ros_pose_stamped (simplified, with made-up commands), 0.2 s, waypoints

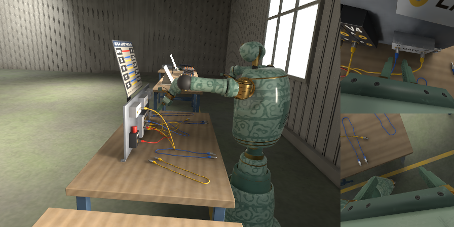R 387 -324 1068, 38 15 -91, 38 -93 0, 110. L 635 236 989, 52 26 -81, 45 -89 0, 25. Base. Camera -351 1580 1429, 53 -81 -27, -83 -56 4
right_pose: {position: {x: 0.3870, y: -0.3240, z: 1.0676}, orientation: {x: -0.960, y: -0.188, z: -0.206, w: 0.038}}
right_gripper: {position: 0.1100}
left_pose: {position: {x: 0.6354, y: 0.2358, z: 0.9887}, orientation: {x: -0.926, y: -0.221, z: -0.298, w: 0.071}}
left_gripper: {position: 0.0247}
base: {forward: 0.0000, left: 0.0000, turn_left: 0.000}

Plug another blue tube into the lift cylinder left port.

right_pose: {position: {x: 0.3869, y: -0.3238, z: 1.0678}, orientation: {x: -0.960, y: -0.188, z: -0.206, w: 0.038}}
left_pose: {position: {x: 0.6180, y: 0.2243, z: 0.9982}, orientation: {x: -0.939, y: -0.155, z: -0.302, w: 0.050}}
base: {forward: 0.0003, left: 0.0001, turn_left: 0.000}
